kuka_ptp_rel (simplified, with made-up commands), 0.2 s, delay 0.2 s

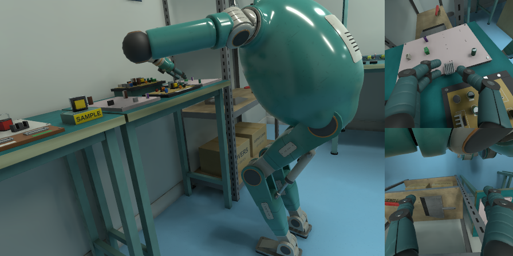R joints 53 110 40 135 -30 113 166, 220 -283 1035, 1 -1 -100, 0 100 -1, 126, tips 0 -75 146, 12 74 147, -12 74 147. L joints 79 80 -46 112 -52 53 -163, 474 102 859, -4 -82 -58, -95 21 -23, 29, tips 0 24 145, 12 -23 147, -12 -23 147. Torso joints 331. Base. Camera -321 1001 949, 62 -73 -29, -78 -61 -12

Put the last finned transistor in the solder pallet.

L: PTP_REL {A1 -0.09, A2 -0.25, A3 -0.16, A4 -0.03, A5 -0.29, A6 -0.19, A7 0.00}
L: GRIP(30.0)
